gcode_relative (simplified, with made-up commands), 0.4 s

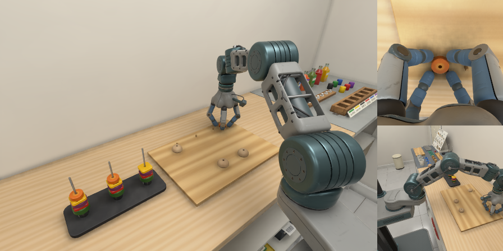R 663 -281 31, 0 0 -100, 72 69 0, 39, tips 0 -29 157, 28 0 157, 0 29 157, -29 0 157. Base. Camera 115 343 516, 67 -53 -52, -62 -78 -1

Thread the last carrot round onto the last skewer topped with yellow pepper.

G91 G1 X0.0 Y0.0 Z0.0 A0.0 B0.0 C0.0 S11.8
M100 (thumb) 0.0 12.8 -4.5
M100 (index) -19.2 0.0 -7.1
M100 (middle) 0.0 -18.1 -7.0
M100 (ring) 19.3 0.0 -7.3
